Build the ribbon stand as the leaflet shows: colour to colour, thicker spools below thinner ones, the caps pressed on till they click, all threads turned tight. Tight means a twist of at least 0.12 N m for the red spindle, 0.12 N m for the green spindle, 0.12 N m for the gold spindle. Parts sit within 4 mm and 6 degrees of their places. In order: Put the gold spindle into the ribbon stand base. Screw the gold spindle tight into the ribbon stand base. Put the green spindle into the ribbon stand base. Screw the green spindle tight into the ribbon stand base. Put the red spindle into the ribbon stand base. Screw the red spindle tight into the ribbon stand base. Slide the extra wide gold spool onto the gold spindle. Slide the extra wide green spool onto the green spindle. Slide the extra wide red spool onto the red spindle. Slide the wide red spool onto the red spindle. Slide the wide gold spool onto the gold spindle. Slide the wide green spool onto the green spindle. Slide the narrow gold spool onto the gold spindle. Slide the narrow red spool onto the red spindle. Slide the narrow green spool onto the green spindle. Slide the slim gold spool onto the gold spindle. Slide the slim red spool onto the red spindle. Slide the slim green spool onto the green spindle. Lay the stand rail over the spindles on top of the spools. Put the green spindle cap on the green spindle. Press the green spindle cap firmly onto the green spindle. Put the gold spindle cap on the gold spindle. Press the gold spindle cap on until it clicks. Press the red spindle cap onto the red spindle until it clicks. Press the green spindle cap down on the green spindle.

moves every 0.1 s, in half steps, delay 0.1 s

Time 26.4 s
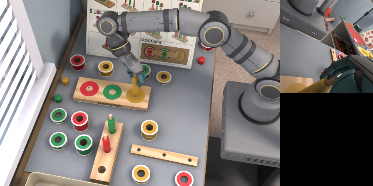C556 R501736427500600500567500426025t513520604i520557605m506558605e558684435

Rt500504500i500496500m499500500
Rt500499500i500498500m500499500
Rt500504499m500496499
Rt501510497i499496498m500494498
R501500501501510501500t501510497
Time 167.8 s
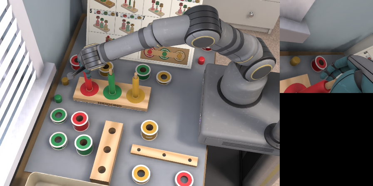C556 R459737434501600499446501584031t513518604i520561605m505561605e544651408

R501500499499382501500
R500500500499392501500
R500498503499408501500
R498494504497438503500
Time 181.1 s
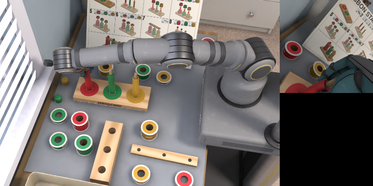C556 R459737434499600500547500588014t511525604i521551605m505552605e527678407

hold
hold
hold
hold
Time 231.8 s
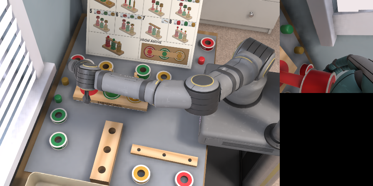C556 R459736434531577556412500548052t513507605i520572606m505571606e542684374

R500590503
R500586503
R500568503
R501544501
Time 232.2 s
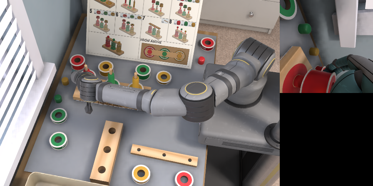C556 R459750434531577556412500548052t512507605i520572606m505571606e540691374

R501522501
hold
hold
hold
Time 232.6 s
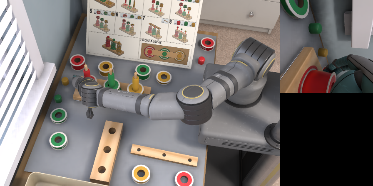C556 R459754434531577556412500548052t512507605i520572606m505571606e540693375

Rt501507500i499496500m500496499
R499502501t501500500i500499500m500499500
Rt500499500i500501500m500501500
R501500501t500499500i500502500m500502500
R501498501t500499500i500503500m500503500
R501494501t500498500i500503500m500503500
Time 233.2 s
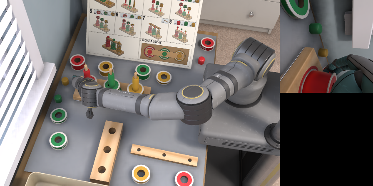C556 R459755434531577556412500548056t512505605i520574606m505573606e540693375

R500480503t500492500i500509500m500509500
R500460503t501490500m500511500
R500432503i500508500
R500406500
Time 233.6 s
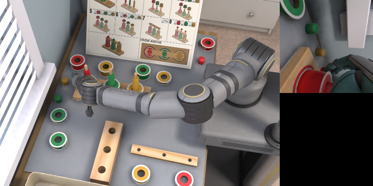C556 R459751434531577556412500548073t512497605i520582606m505582606e540691374

R500380500
R500362503e515438505
R500354508491502505500
R496360520480502510500
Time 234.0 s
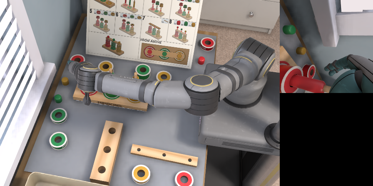C556 R459728434530577555412500548078t513494605i520585606m505585606e543679375

R485404549464500520500
R474458584451500526500
R466512605442500532500
R466546608438500536500
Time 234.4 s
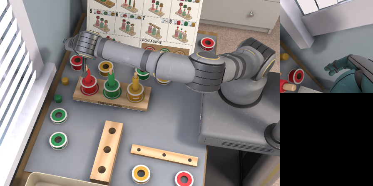C556 R455718444520592534412501548078t513494605i520585606m505585606e542665387

R468570601436500537500
R469582594438500538500
R471592587438502538500e475488656
R475600580438502538500e479508663
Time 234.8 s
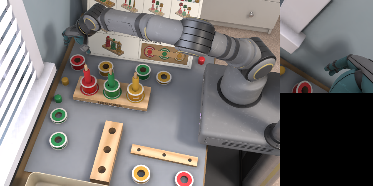C556 R449731458501600499412501548078t513494605i520585606m505585606e536659410

R480606567436502537500e485528666
R488608555439502537500e491546658
R491594538448502532500e497554633
R495576524459502527500e499554599
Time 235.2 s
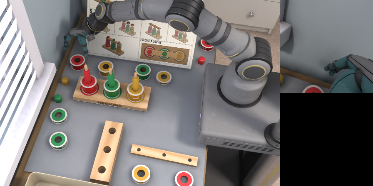C556 R446747466485594470412501548078t513494605i520585606m505585606e534663429

R497548511474500516500
R498526504487500509500
hold
hold
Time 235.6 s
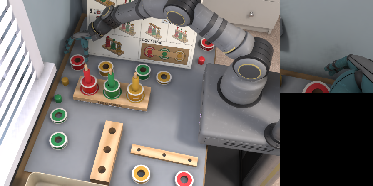C556 R445754467476587457412500548078t513494605i520585606m505585606e534670442

hold
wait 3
R501500499
hold
R501498499
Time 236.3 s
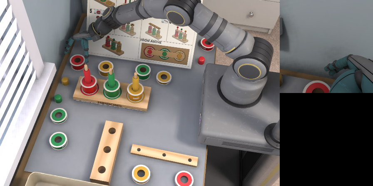C556 R445754467476587456412500548078t513494605i520585606m505585606e534670442

hold
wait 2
R500518500t500503500m500498500
R501534499t500508500i500495500m500492500
R501546499t500512500i500491500m500489500
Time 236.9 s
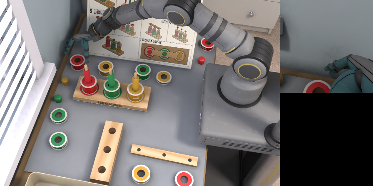C556 R445757467476587456412500548073t513497605i520583606m505582606e533671443

R499542499499500501500t500511500i500491499m500489500
R500532500t500510500i500492499m500488500
R500520500t500510500i500491500m500489500
Rt500501500i500497500m500500499
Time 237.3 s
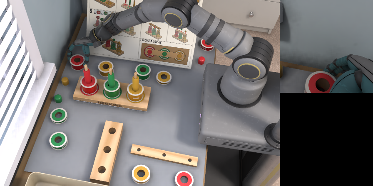C556 R445762467475586456412500548053t514507605i520572605m506572606e532674444

R500508500t499506500i499500500m500498499
Rt499512499i499498500m500496499
Rt499515499i499496500m500493499
Ri500495500
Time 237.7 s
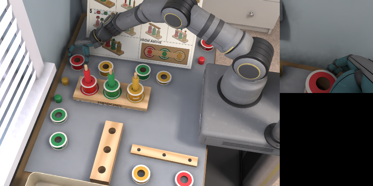C556 R445763467475586456412500548052t514508605i520572605m506572605e532675445

Rt499514498i500494499m499492499
Ri500494500
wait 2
R501500501
R501486501
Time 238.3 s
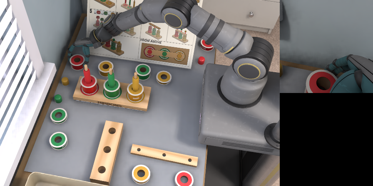C556 R445763467475586456412500548051t513508604i520572605m505572605e532675445

R503466500499498499500
R502438496500496500500
R503416492500492500500
R506392483500488500500
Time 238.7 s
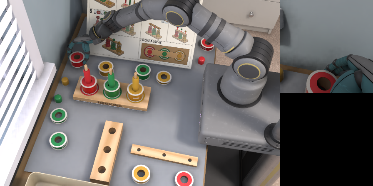C556 R445755466476586455412500547051t513508604i520572606m505572605e534670443

R511378474500486500500
R517368457499486499500
R523370446500486497500
R528374433499484499500
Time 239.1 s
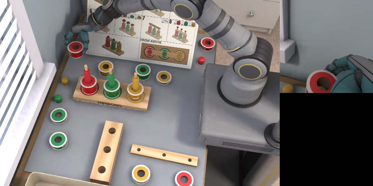C556 R448734460480586454408500540051t512508604i520572606m505572605e540657437

R533382424500484500500
R539394412500484500500
R544410403500484500500
R542450404499484499500
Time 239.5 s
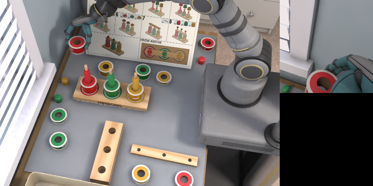C556 R454716447484587453405499532051t512508604i520572606m505572605e550645429

R538494411499486499500
R525528439499488499500
R514542465e495502491
R505534487500494500500
